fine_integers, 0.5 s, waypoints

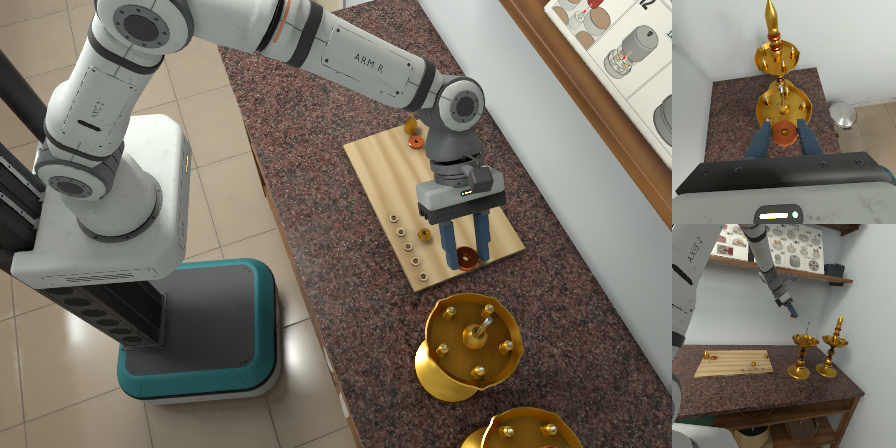R 657 -233 364, 14 -65 -75, -98 -21 1, 37. Base. Camera 456 -515 1060, 2 45 -89, 100 -8 -2
65685,-23286,36403,20116,-16157,7578,3711,0,0,0

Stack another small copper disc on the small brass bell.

67781,-31628,36748,20092,-16122,7652,2642,-16,-1,1
